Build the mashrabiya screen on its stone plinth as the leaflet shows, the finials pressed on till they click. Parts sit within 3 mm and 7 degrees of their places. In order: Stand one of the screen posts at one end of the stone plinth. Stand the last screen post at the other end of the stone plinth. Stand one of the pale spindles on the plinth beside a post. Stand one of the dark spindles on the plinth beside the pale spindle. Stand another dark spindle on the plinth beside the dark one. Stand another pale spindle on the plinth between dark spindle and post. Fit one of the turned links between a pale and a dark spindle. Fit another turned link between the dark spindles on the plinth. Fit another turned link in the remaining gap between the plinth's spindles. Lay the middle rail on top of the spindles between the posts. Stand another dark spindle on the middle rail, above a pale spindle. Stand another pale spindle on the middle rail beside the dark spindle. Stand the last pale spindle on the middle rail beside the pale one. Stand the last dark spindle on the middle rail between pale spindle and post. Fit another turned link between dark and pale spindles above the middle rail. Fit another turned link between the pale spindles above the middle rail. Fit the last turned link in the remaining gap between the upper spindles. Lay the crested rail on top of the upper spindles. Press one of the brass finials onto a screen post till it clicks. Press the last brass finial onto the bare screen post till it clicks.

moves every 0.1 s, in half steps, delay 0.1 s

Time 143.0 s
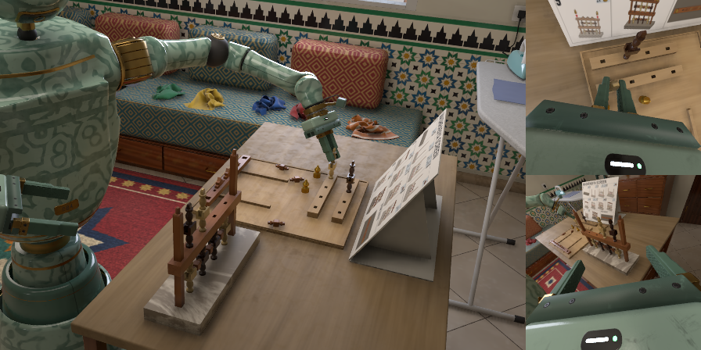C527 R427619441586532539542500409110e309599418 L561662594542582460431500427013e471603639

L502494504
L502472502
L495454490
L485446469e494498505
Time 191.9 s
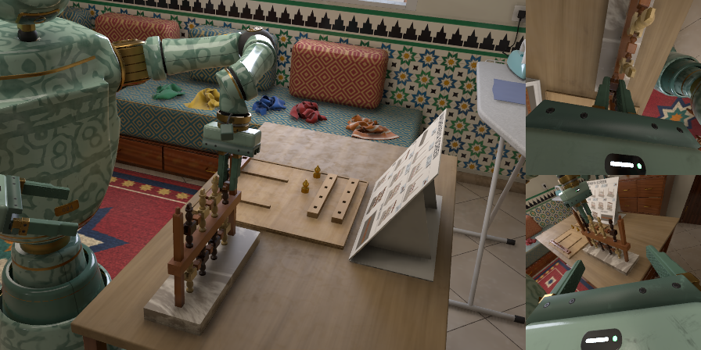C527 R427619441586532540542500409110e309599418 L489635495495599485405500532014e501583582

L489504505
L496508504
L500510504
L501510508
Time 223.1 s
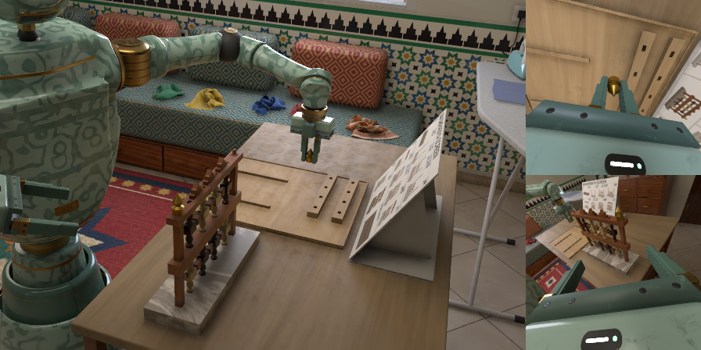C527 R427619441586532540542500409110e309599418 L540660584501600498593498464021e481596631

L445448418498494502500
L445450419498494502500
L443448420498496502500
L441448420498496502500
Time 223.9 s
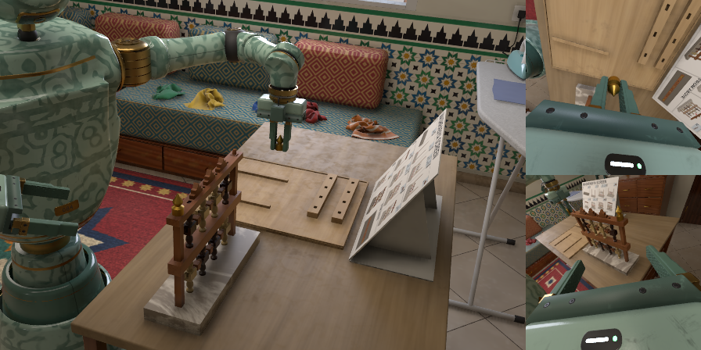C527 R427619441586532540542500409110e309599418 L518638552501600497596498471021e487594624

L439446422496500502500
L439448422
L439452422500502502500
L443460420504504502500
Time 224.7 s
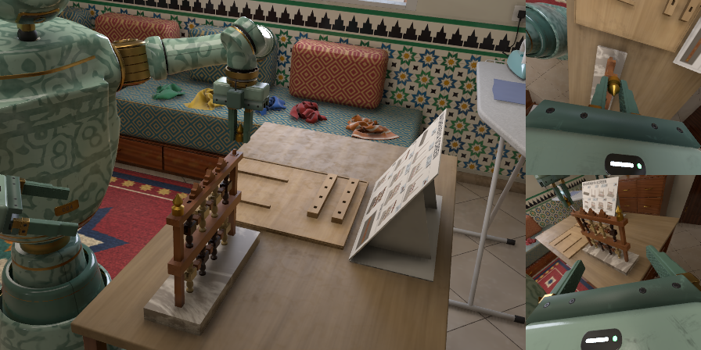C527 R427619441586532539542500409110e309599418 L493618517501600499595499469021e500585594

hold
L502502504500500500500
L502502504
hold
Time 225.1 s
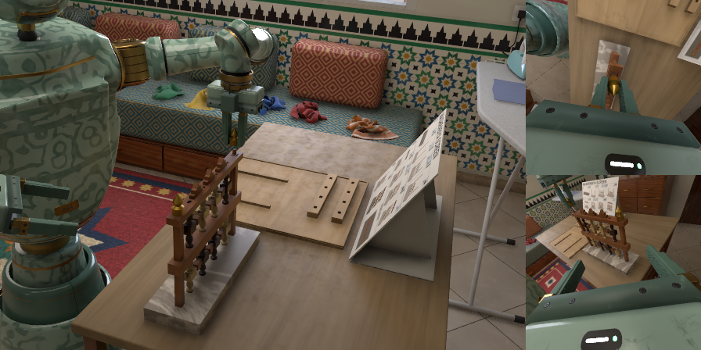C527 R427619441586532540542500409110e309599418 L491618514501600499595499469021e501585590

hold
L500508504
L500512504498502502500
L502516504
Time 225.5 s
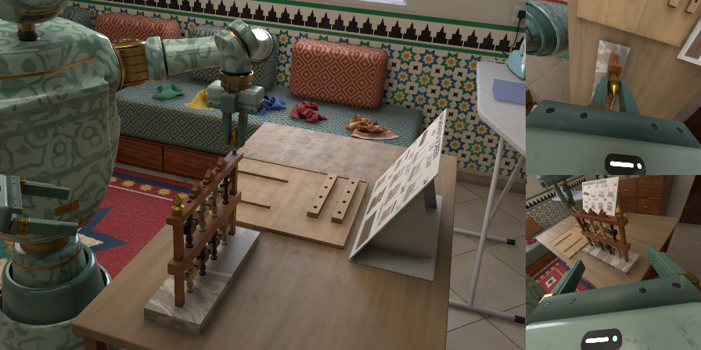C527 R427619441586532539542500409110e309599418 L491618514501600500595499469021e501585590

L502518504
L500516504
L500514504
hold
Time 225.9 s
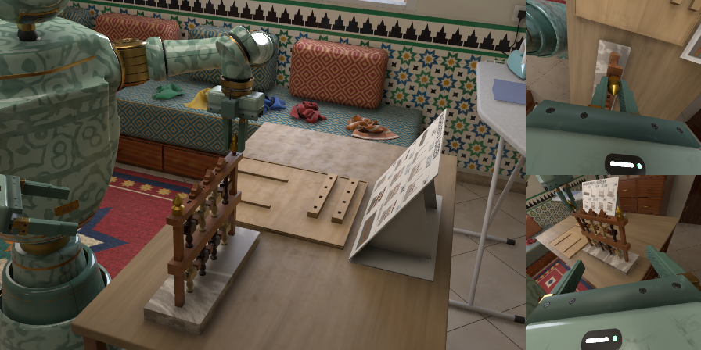C527 R427619441586532539542500409110e309599418 L491621513500600499595500468021e501587590

hold
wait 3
L501502506
L501500506
L501500506
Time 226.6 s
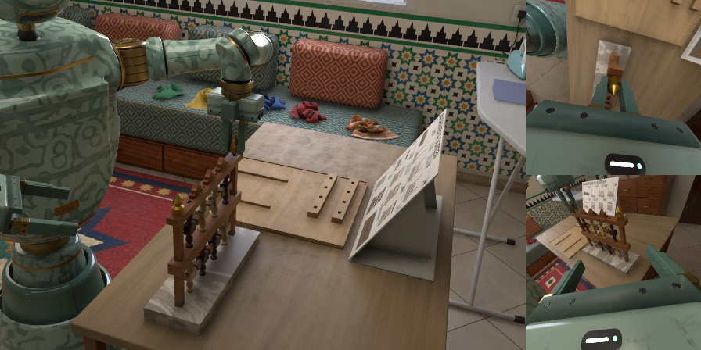C527 R427619441586532540542500409110e309599418 L491622514500600499595500468021e501587591

hold
hold
L500510504
L500518504
L500522504
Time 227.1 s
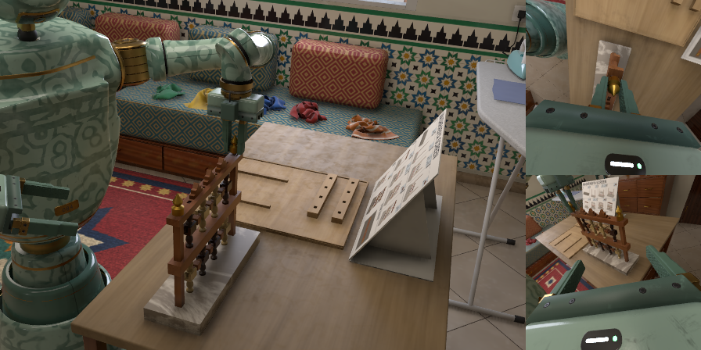C527 R427619441586532540542500409110e309599418 L491623514500600499595500468021e501587591

L500520504
L501522506
L503524506
L503524506
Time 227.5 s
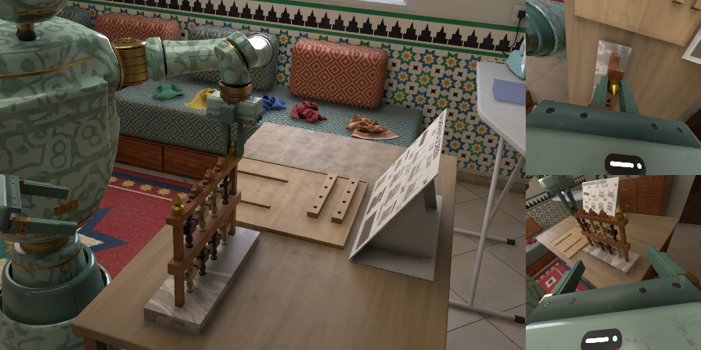C527 R427619441586532539542500409110e309599418 L491624514500600498595499468021e501588591

L503522506
L503514506
L503506506
L503504506
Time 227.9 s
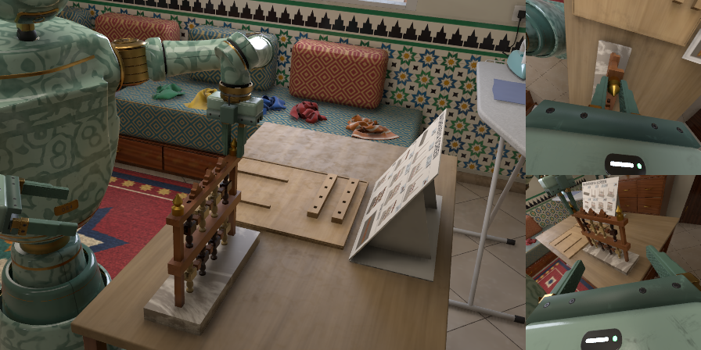C527 R427619441586532540542500409110e309599418 L491624514500600499595499468021e501588591

hold
hold
hold
L500504504500500500515
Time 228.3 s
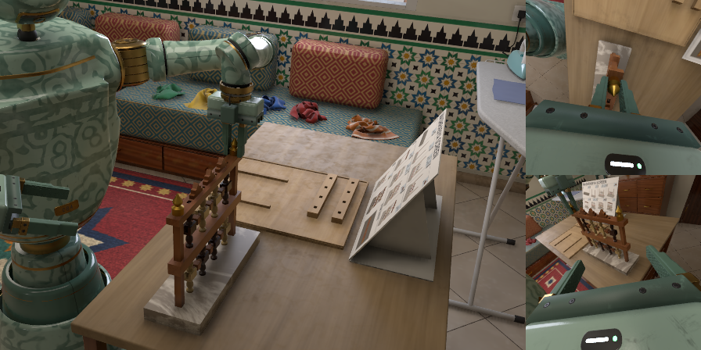C527 R427619441586532540542500409110e309599418 L491624514500600499595500468021e501588591

hold
hold
hold
L500500504
L500484504
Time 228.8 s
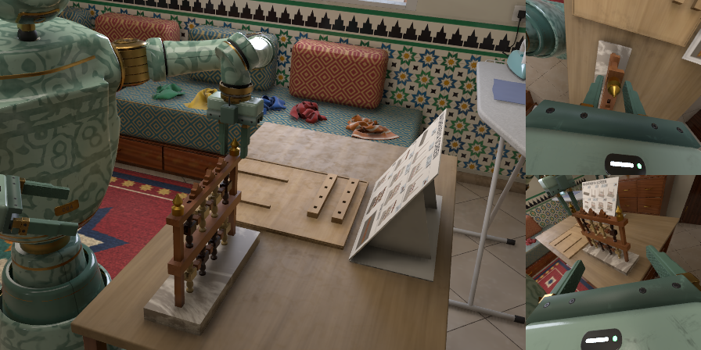C527 R427619441586532540542500409110e309599418 L491625514500600499595500468036e501588591

L501466506
L502452514
L503448526
L504460554
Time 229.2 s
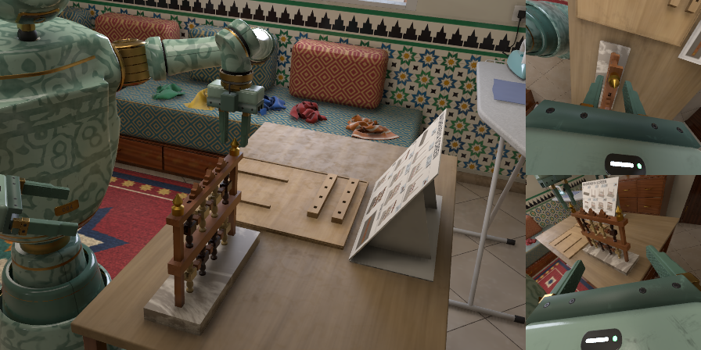C527 R427619441586532540542500409110e309599418 L491617515500600499595500468036e501585591

L504476578
L504486594
L504488596
L504490592
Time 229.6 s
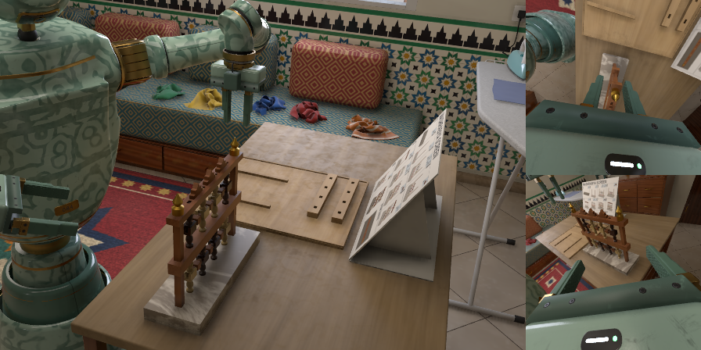C527 R427619441586532540542500409110e309599418 L491611530500600498595499468036e497583604

L503492586
L504494572
L504496554
L503498530
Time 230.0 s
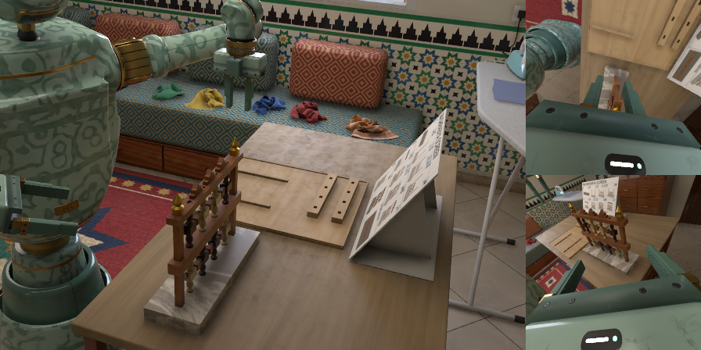C527 R427619441586532540542500409110e309599418 L492609545500600498595499468036e490586619

L503500512502500500500
hold
hold
L503502506
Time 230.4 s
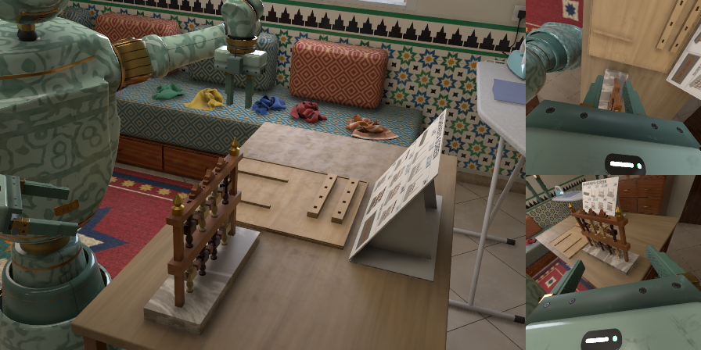C527 R427619441586532540542500409110e309599418 L492609548500600499595500468036e488587621

hold
hold
L505502508
hold
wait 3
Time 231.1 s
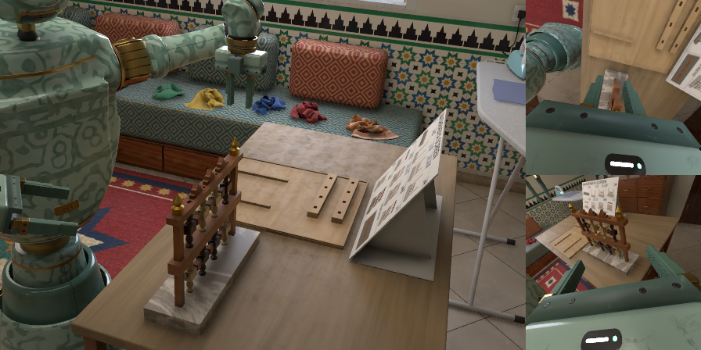C527 R427619441586532540542500409110e309599418 L492609548500600499595500468036e488587621

hold
hold
hold
hold
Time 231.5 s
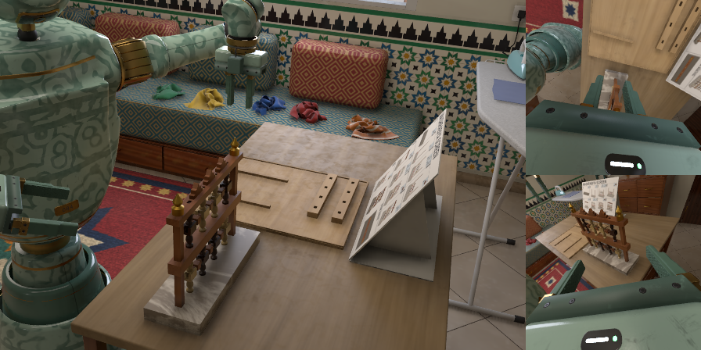C527 R427619441586532539542500409110e309599418 L492609548500600499595500468036e488587621

hold
hold
hold
hold
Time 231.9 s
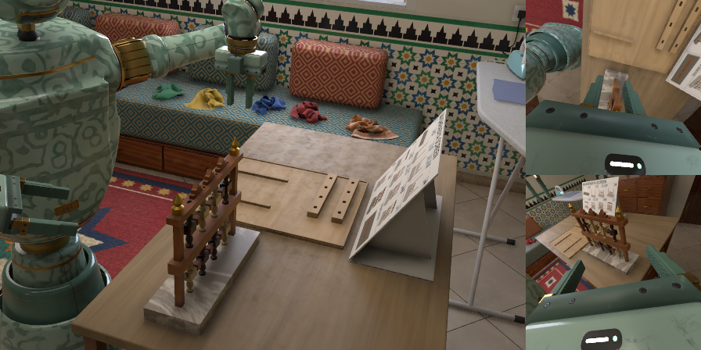C527 R427619441586532540542500409110e309599418 L492609548500600499595500468036e488587621

done
